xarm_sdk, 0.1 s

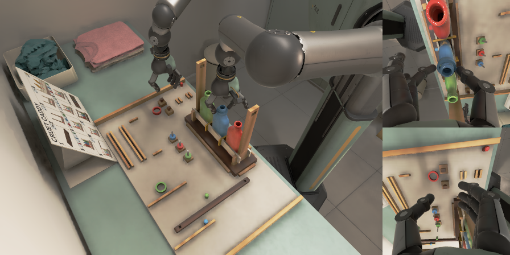R 629 -96 153, 1 1 -100, -86 -50 -1, 49, tips 0 -34 145, 23 32 147, 0 33 146, -23 33 146. L 426 84 205, 0 2 -100, 96 28 0, 40, tips 0 30 145, 23 -84 142, 0 -28 147, -23 -84 142. Base. Camera 569 718 949, -3 -60 -80, -100 7 -1
right.set_servo_cartesian([629.2, -96.4, 153.2, -179.4, 0.3, -59.8])
right.set_gripper_position(330)
right.move_thumb(0.0, -33.8, 144.8)
right.move_index(23.0, 32.2, 146.7)
right.move_middle(0.0, 32.8, 146.3)
right.move_ring(-23.0, 32.6, 146.4)
left.set_servo_cartesian([425.6, 83.9, 205.1, 179.8, -0.8, 106.2])
left.set_gripper_position(272)
left.move_thumb(0.0, 29.9, 145.1)
left.move_index(23.0, -84.3, 142.1)
left.move_middle(0.0, -28.2, 146.7)
left.move_ring(-23.0, -84.2, 141.7)
base.move(0.0, 0.0, 0.0)

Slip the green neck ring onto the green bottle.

right.set_servo_cartesian([629.2, -96.2, 153.2, -179.4, 0.3, -59.8])
right.set_gripper_position(334)
right.move_thumb(0.0, -34.2, 144.3)
right.move_index(23.0, 32.1, 146.8)
right.move_middle(0.0, 33.7, 146.4)
right.move_ring(-23.0, 32.9, 146.3)
left.set_servo_cartesian([425.8, 84.1, 209.3, 179.8, -0.9, 106.3])
left.set_gripper_position(341)
left.move_thumb(0.0, 35.1, 145.1)
left.move_index(23.0, -97.3, 133.1)
left.move_middle(0.0, -33.2, 146.7)
left.move_ring(-23.0, -98.2, 132.7)
